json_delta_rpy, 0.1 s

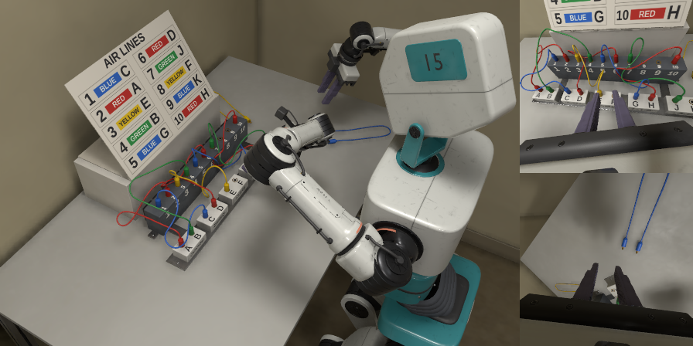R 455 -395 156, 34 0 -94, -67 70 -25, 36. L 513 -23 141, 70 17 -69, 24 -97 0, 28. Base. Camera -19 857 1173, 34 -60 -72, -87 -50 1

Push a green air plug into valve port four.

{"left": {"position": {"x": -3.2, "y": -9.4, "z": 14.7}, "rotation": {"roll": 0.0, "pitch": 0.6, "yaw": -3.9}}}
